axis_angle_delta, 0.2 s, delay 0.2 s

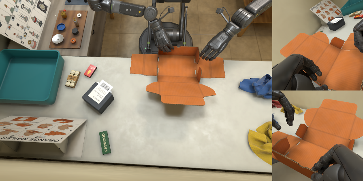R 473 -31 825, -1 51 -86, 99 11 5, 0, tips 15 40 124, 22 52 126, 4 52 125, -13 50 122, -28 49 110. L 545 132 881, 9 -26 -96, -74 63 -24, 22, tips 22 -31 125, 21 -70 127, 4 -67 126, -12 -66 122, -28 -67 109. Base. Camera 1103 -159 1709, -37 -6 -93, -6 100 -4

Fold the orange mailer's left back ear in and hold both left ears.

right position: 0.0 0.0 -0.1; rotation: 0.04 1.00 0.05 0.3; thumb: 0.2 3.8 -2.1; index: -0.4 -2.6 -1.4; middle: 0.0 -0.4 -0.2; ring: 0.2 -0.9 -0.5; little: 0.0 0.0 0.0
left position: 0.0 0.0 0.0; gripper: 2.8; thumb: 3.4 -7.3 -5.0; index: 0.5 -7.1 -2.7; middle: 0.1 -8.6 -2.3; ring: -0.5 -7.5 -2.0; little: -1.4 -5.3 -2.1
base: 0.0 0.0 0.0
